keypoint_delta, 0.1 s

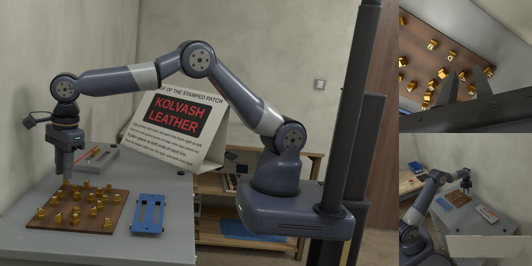R -320 358 887, -1 100 0, -77 0 63, 27. Base. Camera 1379, 3 23 97, 99 -11 0

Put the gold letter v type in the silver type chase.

R502501442496500496504500504 B500500500
